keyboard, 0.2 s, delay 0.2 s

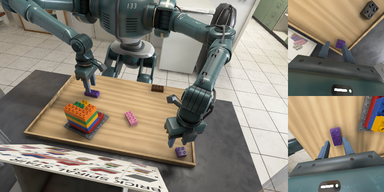R -209 488 557, 0 100 1, -21 1 -98, 41. L 154 474 279, 0 100 1, 97 0 24, 41. Base. Camera 549, 6 69 72, 100 -8 0

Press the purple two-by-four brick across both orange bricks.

L> d2 f6
